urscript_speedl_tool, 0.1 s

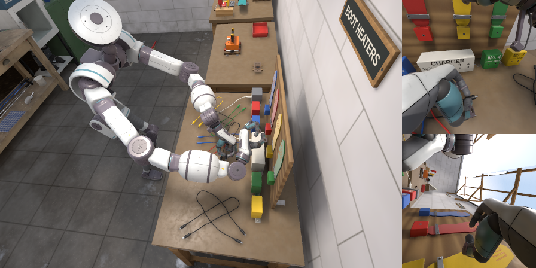R 206 846 672, 88 7 46, -35 -56 75, 10, tips 24 37 133, 26 80 135, 9 54 92. L 22 1083 683, -18 85 -49, -98 -16 9, 0, tips 24 -43 134, 27 -69 136, 9 -55 79. Base. Camera 1127, -9 78 62, 99 11 0

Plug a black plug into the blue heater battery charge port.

speedl(in_tool([0.018, 0.011, 0.013, 0.00, 0.00, 0.00]), a=5) # right
rq_move(233) # right
set_thumb([0.000, 0.000, 0.000]) # right
set_index([0.000, 0.000, 0.000]) # right
set_middle([0.000, 0.000, 0.000]) # right
speedl(in_tool([0.056, 0.025, -0.114, 0.00, 0.00, 0.00]), a=5) # left
rq_move(254) # left
set_thumb([0.000, 0.000, 0.000]) # left
set_index([0.000, 0.000, 0.000]) # left
set_middle([0.000, 0.000, 0.000]) # left
set_base([0.000, 0.000, 0.00])
